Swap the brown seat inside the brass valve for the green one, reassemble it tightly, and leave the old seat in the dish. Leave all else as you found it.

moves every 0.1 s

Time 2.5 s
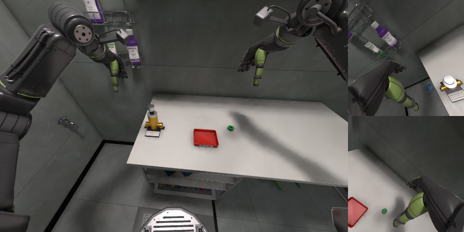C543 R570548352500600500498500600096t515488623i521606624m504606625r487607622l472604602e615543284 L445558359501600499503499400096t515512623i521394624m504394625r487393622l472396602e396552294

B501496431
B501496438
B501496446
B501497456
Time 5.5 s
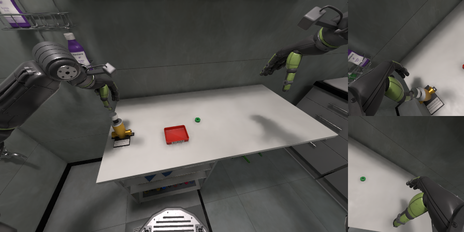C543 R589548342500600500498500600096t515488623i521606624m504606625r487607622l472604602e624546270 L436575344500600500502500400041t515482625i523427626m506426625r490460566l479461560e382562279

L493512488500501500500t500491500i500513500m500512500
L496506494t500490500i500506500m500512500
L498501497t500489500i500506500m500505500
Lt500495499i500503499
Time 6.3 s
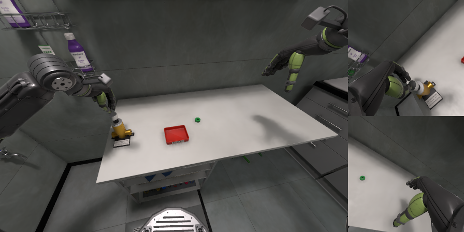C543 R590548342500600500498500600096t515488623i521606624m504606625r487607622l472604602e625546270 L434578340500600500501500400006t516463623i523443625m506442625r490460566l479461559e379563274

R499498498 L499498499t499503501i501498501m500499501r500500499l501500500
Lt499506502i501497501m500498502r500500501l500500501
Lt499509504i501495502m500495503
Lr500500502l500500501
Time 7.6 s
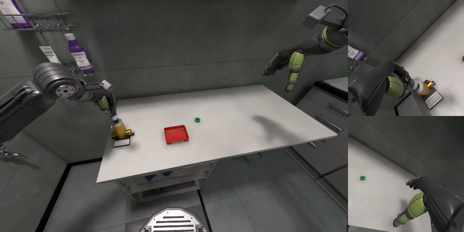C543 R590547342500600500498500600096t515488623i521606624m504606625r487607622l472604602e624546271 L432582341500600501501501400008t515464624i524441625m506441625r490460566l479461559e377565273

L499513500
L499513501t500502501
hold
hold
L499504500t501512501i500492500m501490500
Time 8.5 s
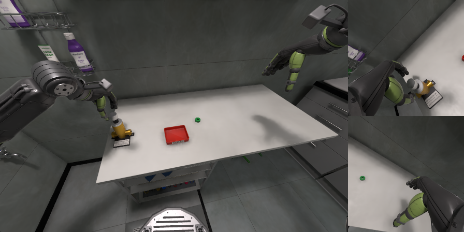C543 R590547342500600500498500600096t515488623i521606624m504606625r487607622l472604602e625546270 L433582340500600500501500400056t515491624i524420625m507418625r490460566l479461559e378565272

L500504499t499495501
L500509499
L500512499m500501500
L500511499
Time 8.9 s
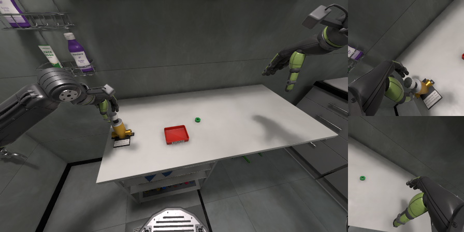C543 R590547342500600500498500600096t515488623i521606624m504606625r487607622l472604602e625546270 L433586340500600500501500400050t515486625i524421625m506421626r490460566l479461559e377566271

L499507499
hold
L500500499
hold
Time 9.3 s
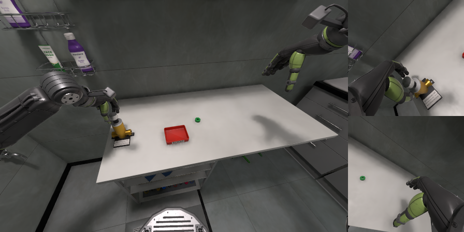C543 R590547342500600500498500600096t515488623i521606624m504606625r487607622l472604602e625546270 L433588340500600500501500400050t515486625i524421625m506421626r490460566l479461559e377567271

hold
Lt500494500i500506500m500506500
Lt500488500i500512500m500512500
Lt500488500i500512500m500512500
Lt500488500i500512500m500512500
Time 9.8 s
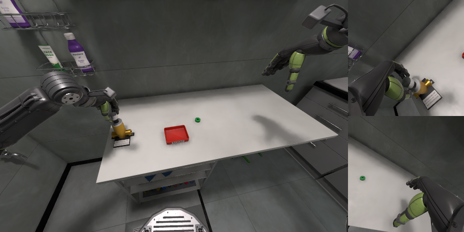C543 R590547342500600500498500600096t515488623i521606624m504606625r487607622l472604602e625546270 L433588340500600500501500400030t515476625i524431625m506431626r490460566l479461559e377567271

Lt501495499i500503500m500503499
Lt502481494i498509497m500508496r500500498l500500498
Lt504466486i497516494m499513493r500500497
Lt505463483i497519492m499516492l501500497
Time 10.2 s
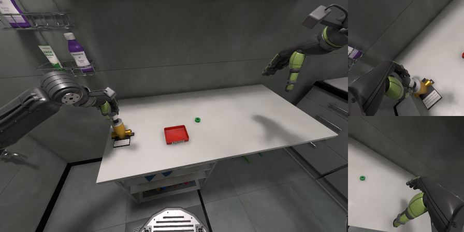C543 R590547342500600500498500600096t515488623i521606624m504606625r487607622l472604602e625546270 L433588340500600500501500400023t515472624i523433625m506435625r490460564l478461558e377567271

Lt503470488i498519494m500515494r500500497
Lt503472490m500514495r500500497l501499498
Lr500500497l501499498
Lt503473490i497517495m499513495r500500497l500500498
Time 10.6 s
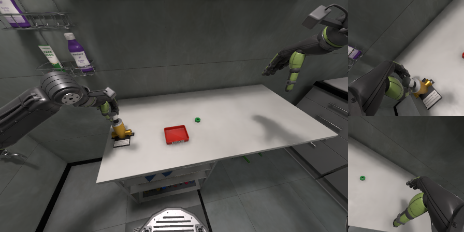C543 R590547342500600500498500600096t515488623i521606624m504606625r487607622l472604602e625546270 L433588340500600500501500400022t515472624i524433625m506436625r490460561l479460555e377567271

Lt503474490i497515495m500511495l500500498
L500497499t503476492i498514496m500510496r500499497l500500498
L500495499t503477492l500499498
L500493499i498514496e500494501
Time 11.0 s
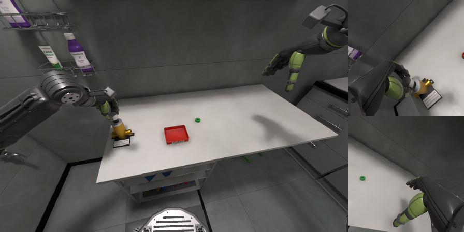C543 R590547342500600500498500600096t515488623i521606624m504606625r487607622l472604602e625546270 L433587340500600500501500400023t515472624i524433626m506436625r490459558l479460553e377567271

L499491498t503475491i497515495r500499499l500499499
L499491499t502478493i497513496m500509496l500499499
L500491499r499499499
L500493499i498514496r499499499
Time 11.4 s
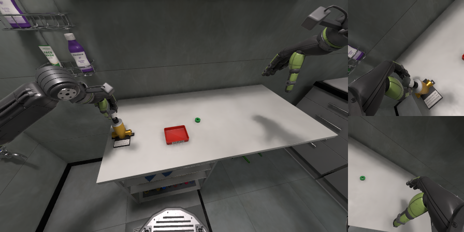C543 R590548342500600500498500600096t515488623i521606624m504606625r487607622l472604602e625546270 L433584340500600500501500400023t515473624i523433626m506436625r490458557l478458551e377565272

L500495499
hold
L500498499t503477493r500499499
hold
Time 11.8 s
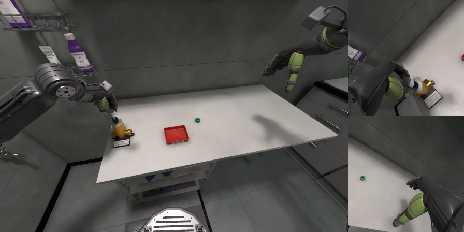C543 R590548342500600500498500600096t515488623i521606624m504606625r487607622l472604602e625546270 L433583340500600500501500400023t515473624i523433626m506436625r490457556l478458551e378565272

hold
L499497499
L499495499t503480494i499512497m500507498
L500493499t502482495i499511497
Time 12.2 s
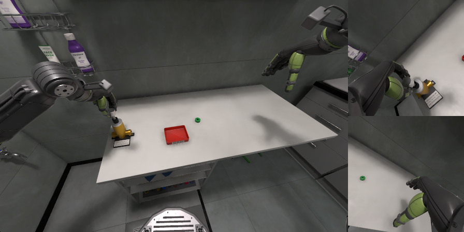C543 R590548342500600500498500600096t515488623i521606624m504606625r487607622l472604602e625546270 L433582340500600500501500400023t515473624i524433626m507436625r490457556l478458551e378564272

L501493500t502483495m500506498
L505496503t502484496
L511501507t502485496i498510497
L518509511m499506498
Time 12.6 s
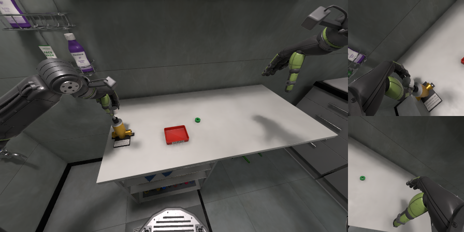C543 R590548342500600500498500600096t515488623i521606624m504606625r487607622l472604602e625546270 L436582343500600500501500400024t515473624i524434626m507435625r490457556l478458551e380564275

L524516515m499505498
L526525517t502485496
L525532516
L524535515t502486496
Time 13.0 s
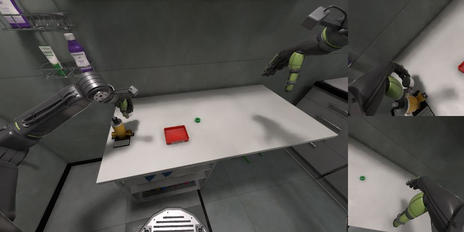C543 R590548342500600500498500600096t515488623i521606624m504606625r487607622l472604602e625546270 L447594350500600500501500400024t515473624i524433626m506436625r490457556l478458551e387570284

L523536515t502484496m500506498
L523537515t502482495i498511497
L522537514t503480494i498512496m500507497e518516511
L518534511e514513508
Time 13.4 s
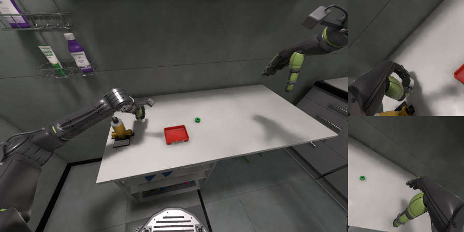C543 R590547342500600500498500600096t515488623i521606624m504606625r487607622l472604602e625546270 L457610357500600499501499400023t515473624i523434625m506436625r490457556l478458551e395577289

L513530508
L506523504m500507498
L502515501t502486496i499509497m500504499
L500509499
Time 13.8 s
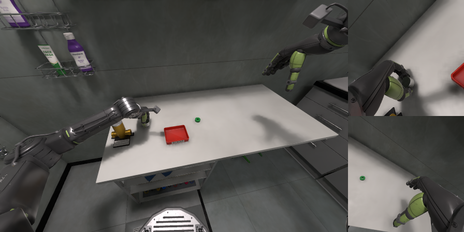C543 R590547342500600500498500600096t515488623i521606624m504606625r487607622l472604602e625546270 L460620359500600500501500400024t515473624i524433625m506436625r490457556l478458551e399582290

L499504499i499509498
L499501499
L499500499
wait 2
Lt501486497
L499501499t501485496i499510497
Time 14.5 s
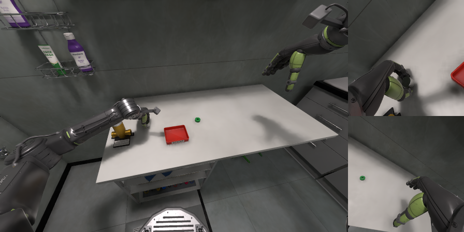C543 R590547342500600500498500600096t515488623i521606624m504606625r487607622l472604602e625546270 L460620359500600500501500400024t515473624i524433625m506436625r490457556l478458551e398583290

L499502499t502483496i499511497m500506498
L499503499t502481495i498512497
L499504499t502480494i498512496m500507497
hold
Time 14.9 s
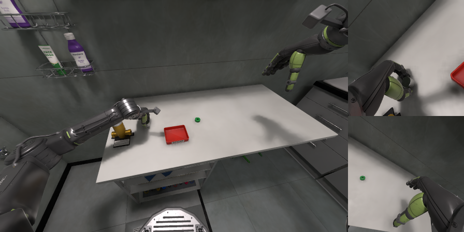C543 R590547342500600500498500600096t515488623i521606624m504606625r487607622l472604602e624546270 L460621359500600500501500400023t514473624i524434625m506436625r490457556l478458551e398583290

hold
L499502499500502500500t501490498i499506499m500503499
L499499499500504500500t500501500i500500501m500500501
L499499499500504500500t500503500i500498500m500498500
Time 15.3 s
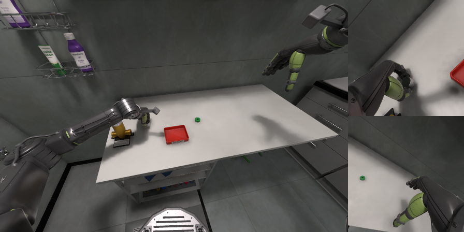C543 R590547342500600500498500600096t515488623i521606624m504606625r487607622l472604602e624546270 L460620359500600500499500400024t514473624i524433625m506435625r490457556l478458551e398582290

L499498499t500504500i500496500m500496500
L499493499t500509500i500489500m500487500r500501502l500501501
L499487499t501511500i500487500m500486500r500503503l500501503
L499484499t501508500i500491500m500490500r500502506l500501503
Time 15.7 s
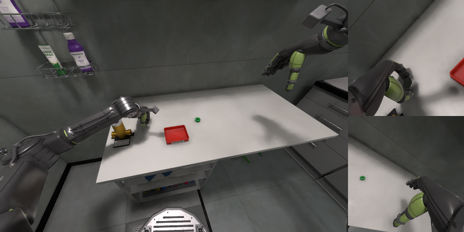C543 R590547342500600500498500600096t515488623i521606624m504606625r487607622l472604602e625546270 L460618359500600500497500400044t514483624i524423626m506424626r490459557l478459552e398581289

L499482499i500497500r500501504l501502506
L495476497l500500503
L491470494500499500500r500500502l500499503
L485466490r500500502l500500502
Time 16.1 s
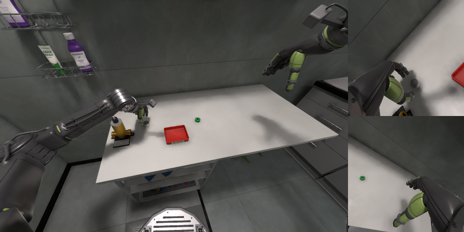C543 R590547342500600500498500600096t515488623i521606624m504606625r487607622l472604602e625546270 L458608358500600500497500400051t515487624i524420626m506420625r490460562l478460557e396577290

L479465485500499500500r500500502l501501503
L474466482500499500500r500500502e480481487
L472467481500499500500r500500502e480481485
L472468481500499500500r500500502e480483483
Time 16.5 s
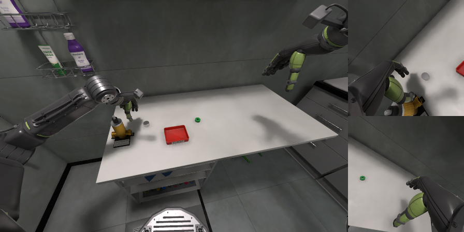C543 R590547342500600500498500600096t515488623i521606624m504606625r487607622l472604602e625546270 L448593351500600500499500400051t515487624i524420626m506420625r490460565l479461560e388570284

L473471481500499500500
L473477481
L474487482499499500500
L479502485499499500500
